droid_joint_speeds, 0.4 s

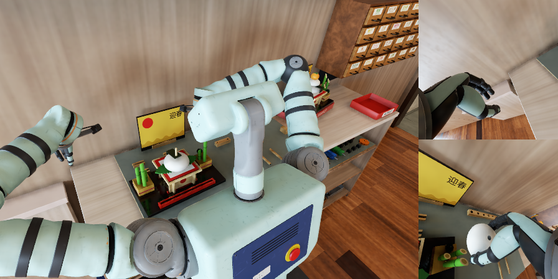R joints 139 59 -108 117 -125 109 -92, 497 -157 1012, -2 -2 -100, 72 -70 0, 64, tips 14 3 105, 17 79 106, 4 80 106. L joints 145 98 -115 121 -125 90 -136, 498 330 1054, 0 0 -100, -94 -34 0, 22, tips 13 -22 105, 20 -57 105, 5 -57 105. Torso joints 162. Base. Camera -175 295 1584, 64 -45 -62, -54 -84 5

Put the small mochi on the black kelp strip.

[0.16, -0.78, 0.27, -0.46, 0.29, 0.27, 0.14, 0.39, -0.004, -0.002, 0.000, 0.000, 0.000, 0.000, 0.000, 0.000, 0.000, 0.00, 0.00, 0.00, 0.00, 0.00, 0.00, 0.00, 0.73, 0.000, 0.000, 0.000, 0.000, 0.000, 0.000, 0.000, 0.000, 0.000, 0.000, 0.000, 0.000, 0.000]
